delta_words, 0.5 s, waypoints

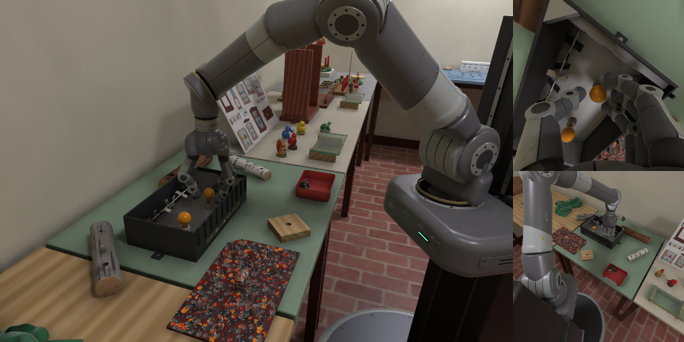R -116 471 875, 0 100 1, 98 0 18, 44, tips 0 -35 176, 30 17 178, 0 33 178, -30 17 178. Base. Camera 528, 1 43 90, 100 -2 0

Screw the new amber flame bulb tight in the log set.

R right 0 ccw 7 close 12t500511500i500500500m500491501r500499500 B500500500
